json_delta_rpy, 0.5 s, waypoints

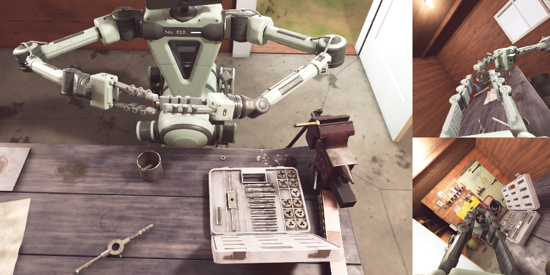R 600 -45 287, 38 92 9, 47 -11 -88, 22. L 593 2 276, 22 -94 25, -86 -31 -40, 40. Camera 1199 111 903, -63 -1 -78, -3 100 0

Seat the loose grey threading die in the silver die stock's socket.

{"right": {"position": {"x": 0.0, "y": 0.0, "z": -0.1}, "grip": 0.00}, "left": {"position": {"x": 1.5, "y": -9.3, "z": 2.7}, "rotation": {"roll": -0.4, "pitch": 0.2, "yaw": 0.1}, "grip": 0.00}}
